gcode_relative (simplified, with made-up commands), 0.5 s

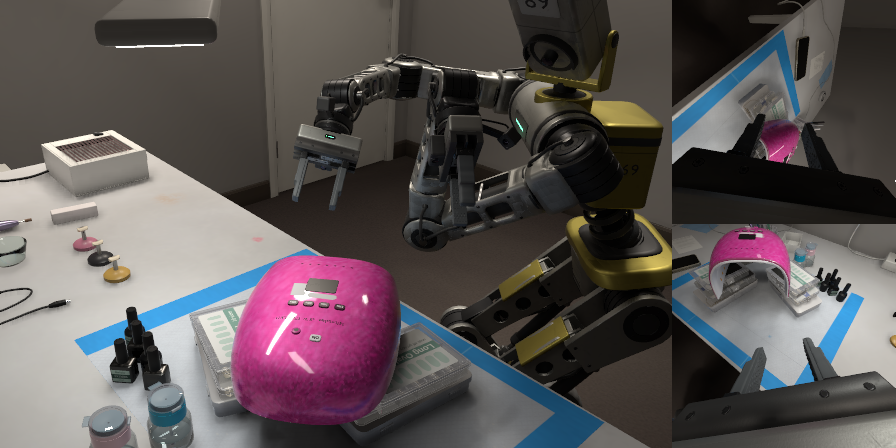R 483 231 151, 15 76 -63, 98 -1 22, 52. L 255 374 206, -4 79 -61, -4 61 79, 52. Camera 367 1191 576, 8 -89 -44, -100 -8 0

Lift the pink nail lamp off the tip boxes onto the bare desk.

T1 G91 G1 X-3.0 Y42.8 Z-14.0 A6.9 B6.0 C-12.8 S52.3
T2 G91 G1 X95.6 Y22.9 Z-50.1 A31.6 B-5.3 C-12.0 S51.6
